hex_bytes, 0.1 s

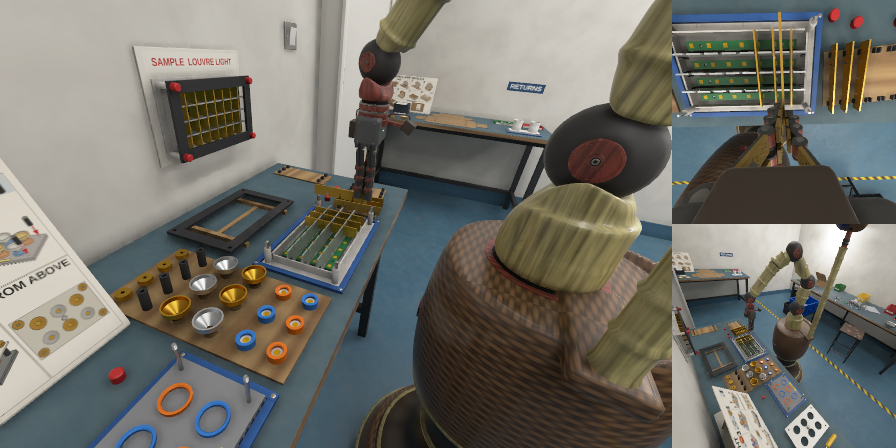R 88 292 669, 1 100 1, 34 -1 94, 2. Base. Camera 412, 4 50 86, 100 -7 0

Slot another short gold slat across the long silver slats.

81A6EF81781480680FFFF800800800
